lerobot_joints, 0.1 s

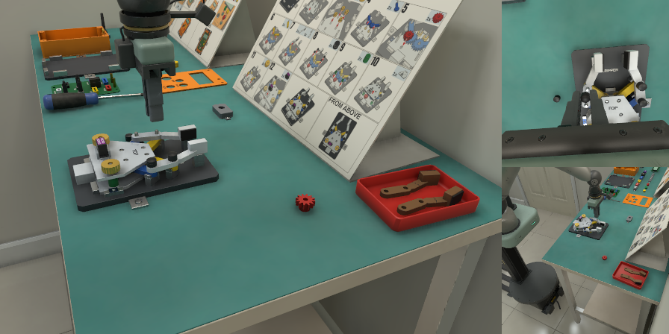R joints -17 35 11 91 -7 54 30, 550 233 77, 0 1 -100, 0 -100 -1, 13. Torso joints 489. Camera 410 -401 363, 38 77 -52, 90 -43 3
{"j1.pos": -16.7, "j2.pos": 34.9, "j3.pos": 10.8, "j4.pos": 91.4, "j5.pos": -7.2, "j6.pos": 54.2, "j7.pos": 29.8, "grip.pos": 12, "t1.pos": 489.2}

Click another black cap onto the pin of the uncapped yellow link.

{"j1.pos": -16.6, "j2.pos": 34.8, "j3.pos": 10.7, "j4.pos": 91.6, "j5.pos": -7.2, "j6.pos": 54.3, "j7.pos": 29.6, "grip.pos": 0, "t1.pos": 489.2}
